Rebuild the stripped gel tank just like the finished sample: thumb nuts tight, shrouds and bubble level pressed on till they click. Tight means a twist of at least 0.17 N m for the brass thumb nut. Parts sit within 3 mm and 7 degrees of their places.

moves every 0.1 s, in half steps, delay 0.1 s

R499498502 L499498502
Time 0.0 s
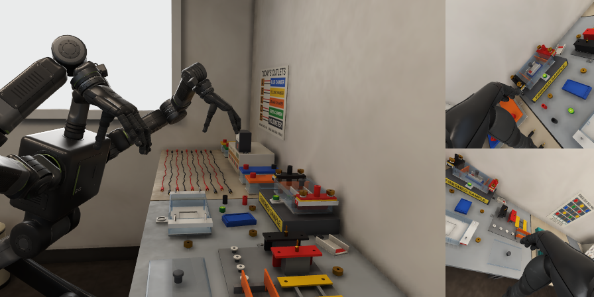C512 R445543434500600500599500485096t515488623i521606624m504606625r487607622l472604602e375546399 L501548548500600500401500515096t515512623i521394624m504394625r487393622l472396602e448537615

R497490503 L497490503
R493476504499500498500e515494500 L493474504499500498500e509504489
R490456503e521484501 L490454503e510498485
R490442503e521470502 L490440503e508486477
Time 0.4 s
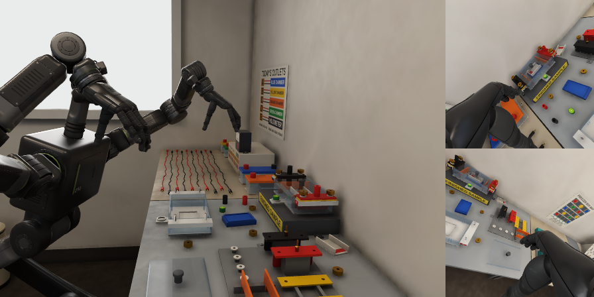C512 R444542434500600500599500485096t515488623i521606624m504606625r487607622l472604602e376546399 L501547548500600500401500515096t515512623i521394624m504394625r487393622l472396602e448537614

R495436504e521458507 L494436502499500498500e503476472
R497440503e515456508 L497442503e499472475
R501450502e508460506 L501454502e497472480
R501456502e504462505 L501458504e495470483
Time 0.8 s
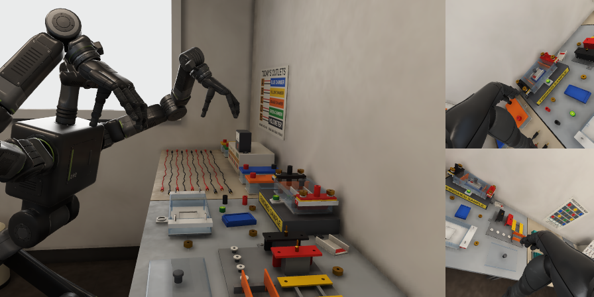C512 R443529434501600500599499485096t515488623i521606624m504606625r487607622l472604602e380539400 L499533548502600500401502515096t515512623i521394624m504394625r487393622l472396602e449533610

R501456504e504462505 L501456502e496468485
R501456502e502462506 L501456502e493468483
R501462502e504466505 L501464502501500502500e495474483
R502460501e505466505 L502464501e497476480
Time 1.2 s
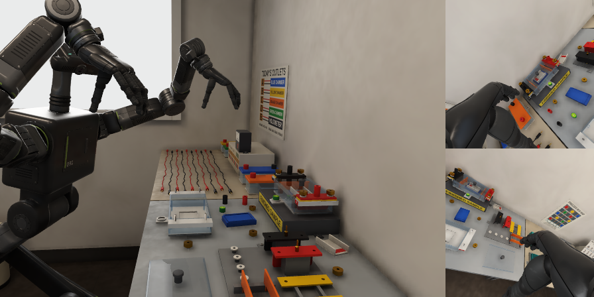C512 R443521434501600500599499485096t515488623i521606624m504606625r487607622l472604602e380531402 L500525548501600500401501515096t515512623i521394624m504394625r487393622l472396602e448527607

R503466503e504466505 L502468501e497480480
R503476503e505478503 L503480503e502492483
R503492503e507492502 L503494503e505508486
R502500501501500502500e509504502 Le506512490
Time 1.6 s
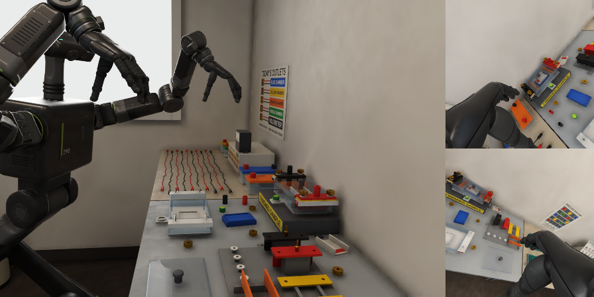C512 R444516434501600500599499485096t515488623i521606624m504606625r487607622l472604602e381525402 L501520548500600500401500515096t515512623i521394624m504394625r487393622l472396602e447523604

L501500502
L498494501500500500500
hold
hold
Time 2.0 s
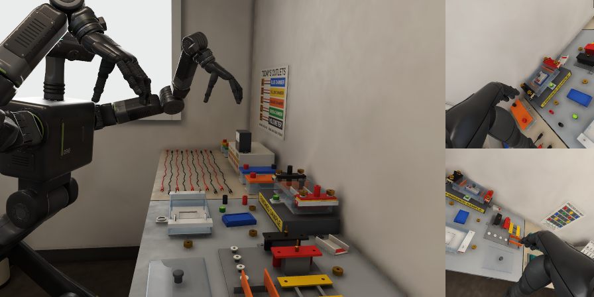C512 R445516434500600500599500485096t515488623i521606624m504606625r487607622l472604602e382526403 L501521548500600500401500515096t515512623i521394624m504394625r487393622l472396602e448525602

hold
Ri501500500m501500500r500484501l500495502
Ri502500500r500456492l502471507
Rm502500500r502437465l506442492
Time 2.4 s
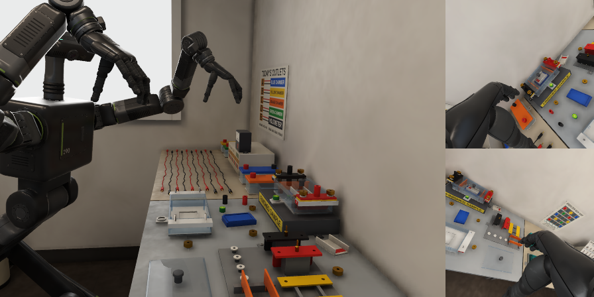C512 R445516434500600500599500485096t515488623i522605624m504606625r487598623l472601604e382526403 L501521548500600500401500515096t515512623i521394624m504394625r487393622l472396602e448525602

Ri502500500r503451448l507441464
Rr502477456l505465455
Rl501491465
Rr500500495l500500488
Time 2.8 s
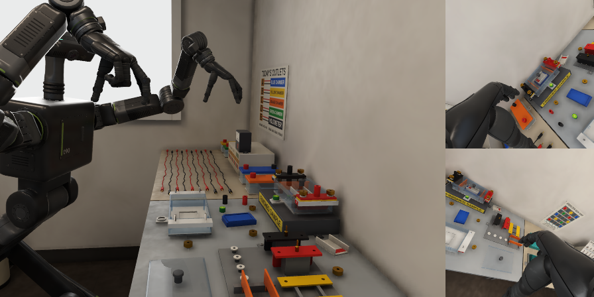C512 R445516434500600500599500485096t515488623i524605624m506606625r490540575l479538575e382526403 L501521548500600500401500515096t515512623i521394624m504394625r487393622l472396602e448525602

Rr500500498l501500498
R499496504r500500498l501500498
R501498510504500499500 L497498503
R503502518509500502500r500500498
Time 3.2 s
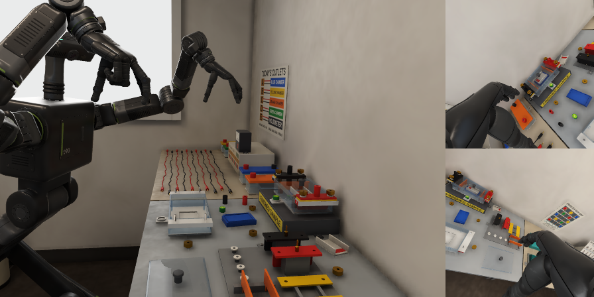C512 R445516434500600501599500485096t515488623i524605624m506606625r490540568l479538562e382526403 L501521548500600500401500515096t515512623i521394624m504394625r487393622l472396602e448525602

R507508527517500502500l500500499
R510512537524500504500r500501499e504504501
R513514546531500506500e504504501
R513514556538502508500e504504501
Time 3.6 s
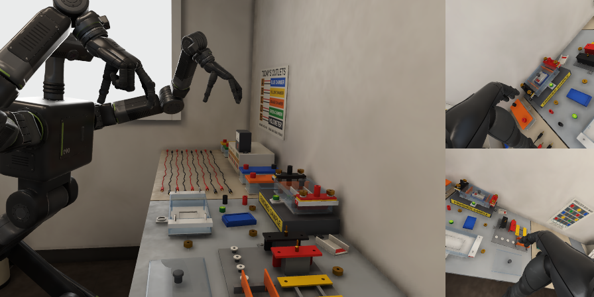C512 R447518440498599513599504485096t515488623i524605624m506606625r490540567l479539560e383527403 L501521548500600500401500515096t515512623i521394624m504394625r487393622l472396602e448525602

R514514567547504512500e511514501
R512512575554506516500e509512502
R511508580562508522500e513516503
R511502584568510527500e513516503
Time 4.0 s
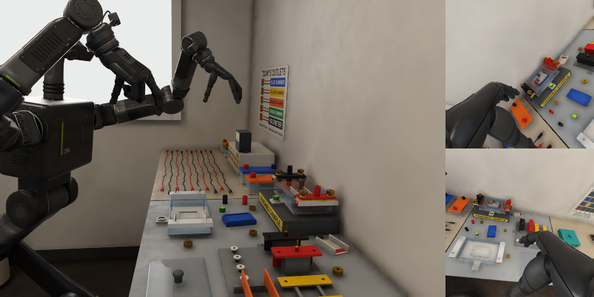C512 R449521453490590543597517486096t515488623i524605624m506606625r490540566l479539560e384528403 L501521548500600500401500515096t515512623i521394624m504394625r487393622l472396602e448525602

R509494587574514536500e513518503
R509484587579516545500e513520503
R510474582583520554500e513522503
R516466574588522565500e513526503
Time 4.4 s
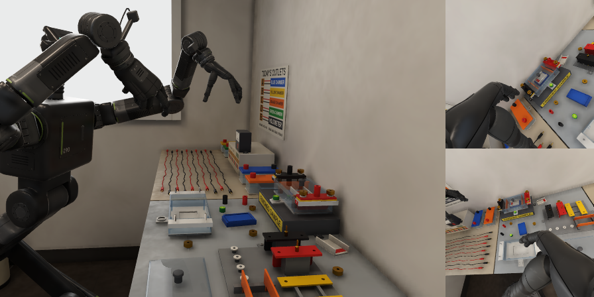C512 R451518471478554581588547493096t515488623i524605624m506606625r490540566l479539560e386531403 L501521548500600500401500515096t515512623i521394624m504394625r487393622l472396602e447524603

R523454562591524575500e516528504
R534448547594524586500e518530505
R544446532593524599500e514532505
R559446513596522609500e514530505
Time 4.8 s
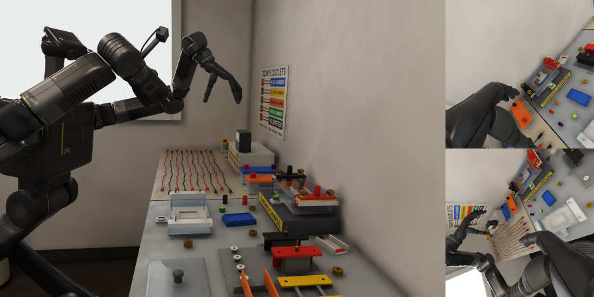C512 R457507483483485597555581522096t515488623i524605624m506606625r490540566l479539560e389536404 L501521548500600500401500515096t515512623i521394624m504394625r487393622l472396602e448525603

R576450496598518614500e514532506
R594462479600514622500e519536509
R609474466603510627500e522536513
R619494459606504629500e525540516
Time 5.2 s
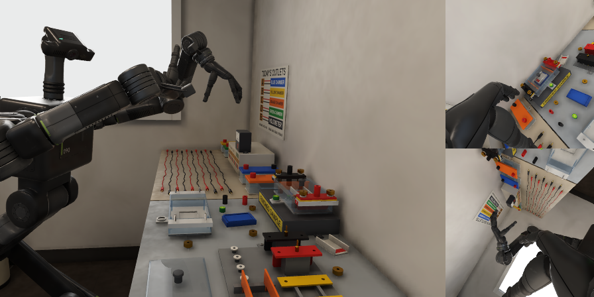C512 R471497481521435573503575566096t515488623i524605624m506606625r490540566l479539560e392542405 L501521548500600500401500515096t515512623i521394624m504394625r487393622l472396602e448525603

R630514458609502628500e531538521
R633536464611498627500
R630558477608496624500
R618576493602496617500
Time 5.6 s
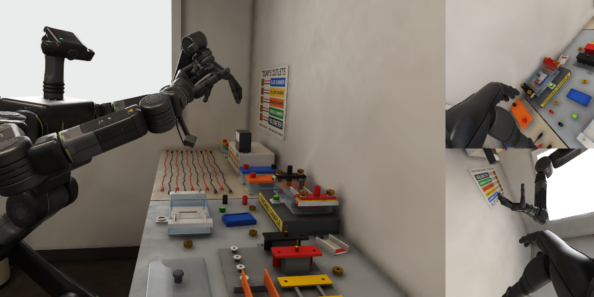C512 R502501470585451520470486594096t515488623i524605624m506606625r490540566l479539560e398549409 L501521548500600500401500515096t515512623i521394624m504394625r487393622l472396602e448525603

R603592513594496609500
R586604533585496605500
R570614551575496602500
R551614565562498597500
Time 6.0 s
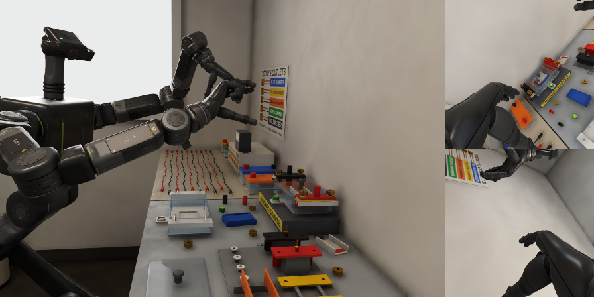C512 R522523472598514511504423563096t515488623i524605624m506606625r490540566l479539560e407556417 L501521548500600500401500515096t515512623i521394624m504394625r487393622l472396602e448525603

R535614575551498594500e545512552
R522608581539500589500e546502554
R508598581527500582500e546490554
R498588575515504577500e543476552
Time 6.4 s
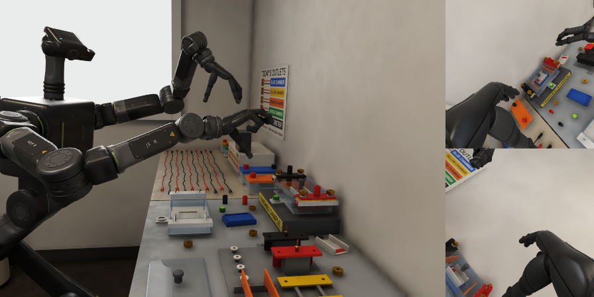C512 R529547486574563525553424537096t515488623i524605624m506606625r490540566l479539560e415558426 L501521548500600500401500515096t515512623i521394624m504394625r487393622l472396602e448525603

R489576567502504570500e541466551
R484564556494506562500e537460550
R481552543488508555500e534454549
R477538529484508548500e529452546
